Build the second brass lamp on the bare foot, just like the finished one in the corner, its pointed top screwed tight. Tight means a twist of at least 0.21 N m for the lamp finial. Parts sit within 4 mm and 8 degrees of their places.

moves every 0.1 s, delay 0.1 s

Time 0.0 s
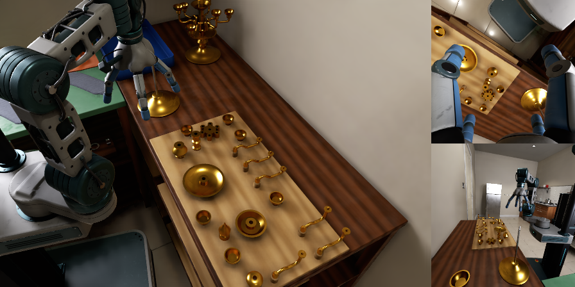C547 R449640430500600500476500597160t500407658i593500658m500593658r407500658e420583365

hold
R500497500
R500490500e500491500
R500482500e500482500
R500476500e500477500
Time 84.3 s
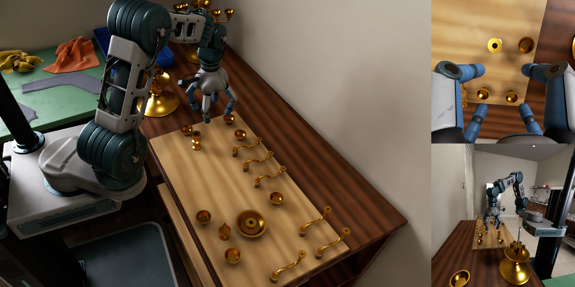C547 R499679455499600501523499597088t500447658i554500657m500554657r446500658e464580402

R541512463500502499500
R541512462500503499500
R541512462500503499500
R541512462499503500500
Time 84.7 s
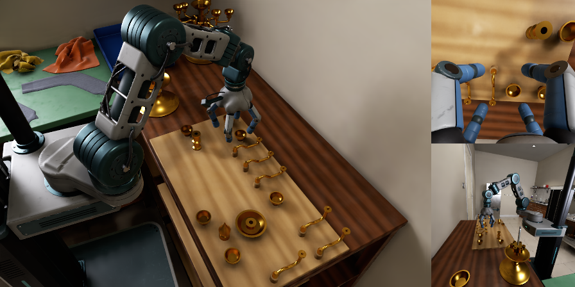C547 R517685438500600501527499596088t500447658i554500657m500554657r446500658e472583396

R541512463499503500500
R541512463500503499500e521516485
R538511464
R533509468500502499500
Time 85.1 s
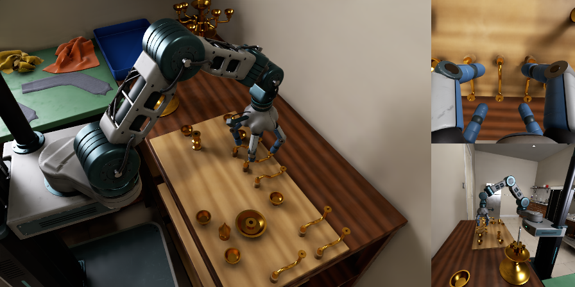C547 R534690422499600500530500595088t500447658i554500657m500554657r446500658e482589390

R527508476
R520506483
R512504488
R506501495500501499500
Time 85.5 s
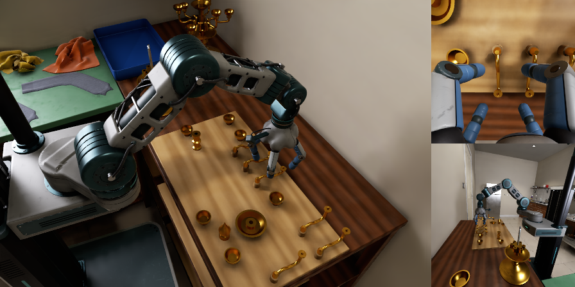C547 R545693413500600500532500595088t500447658i554500657m500554657r446500658e487593387

hold
R500500500
hold
Rt500502500i498500500m500498500r502500500
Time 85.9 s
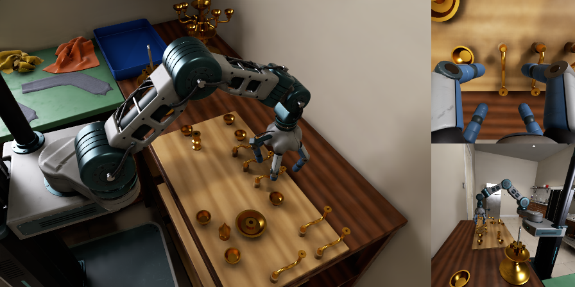C547 R545693412500600500532500595088t500447658i554500657m500554657r446500658e487593387

R500503500t500512500i488500500m500488500r512500500
R499508500
R499514500t500512500i488500500m500488500r512500500
R499519501t500512500i488500500m500488500r513500500
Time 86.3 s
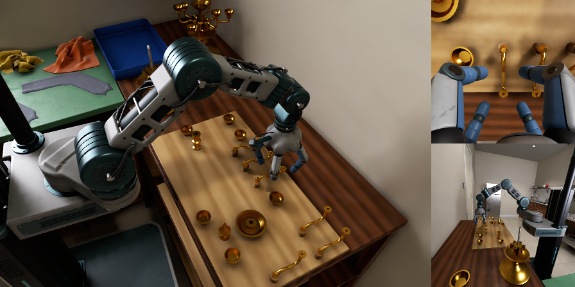C547 R545696412500600500532500595069t500457658i544500658m500545657r455500658e488594388

R499521501t500512500i488500500m500488500r513500500
R500520500500499500500t500512500i488500500m500488500r513500500
R500515499t500506500i495500500m500493500r506500500
R500509500500500500500t500504500i495500500m500495500r505500500
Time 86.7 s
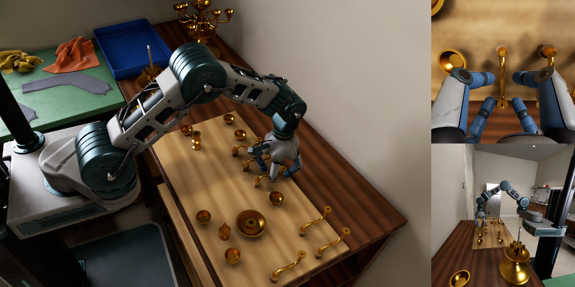C547 R545704412500600500532500595041t500471658i531500658m500531657r470500658e491598389

R500505500t500502499i497500499m500498499r504500499
Rt500507497i489500496m500490496r511500496
Rt500501499i498500499m500499499r502500499
Rt500505498i493500497m500492497r508500497
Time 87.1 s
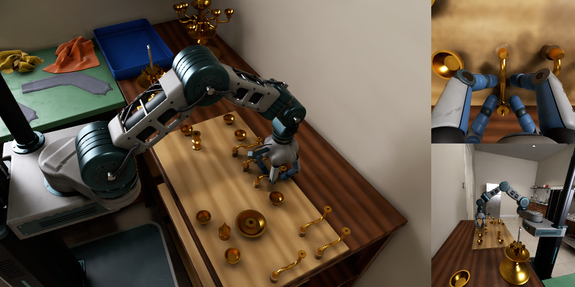C547 R545706412500600500532500595028t500477656i524500655m500524655r478500656e491598389

Rt500508497i489500495m500488495r512500495
Rt500501502i500500502m500500502r501500502
Rt500499502i502500503m500503503r498500503
Rt500499503i504500504m500504504r497500504
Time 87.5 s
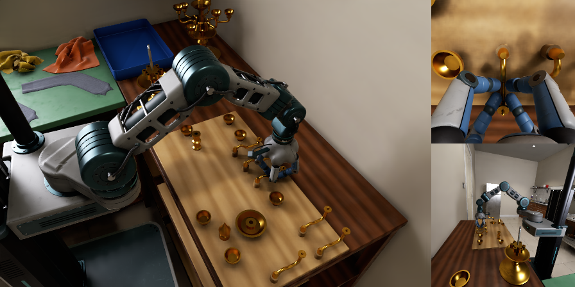C547 R545706412500600500532500595020t500480656i519500654m500519654r483500655e491598389

Rt500503501i499500502m500500502r501500502
Rt500504501i497500501m500497501r504500501
Rt500505500i496500500m500496500r505500500
Rt500506500i495500500m500495500r506500500
